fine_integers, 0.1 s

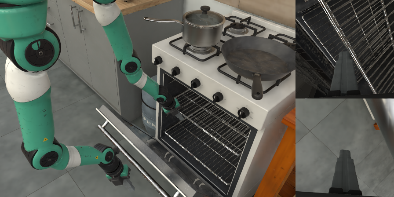R 152 -74 533, 35 12 -93, 92 17 37, 0. L 279 386 525, 40 34 -85, 76 39 52, 0. Base. Camera 362 -615 1485, -19 74 -64, 97 25 0
15159,-7371,53256,18494,22387,4708,0,27910,38556,52546,14520,24604,7723,0,0,0,0

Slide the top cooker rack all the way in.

15299,-7151,53249,18496,22384,4728,34,28171,38952,52674,14502,24593,7787,46,8,7,0
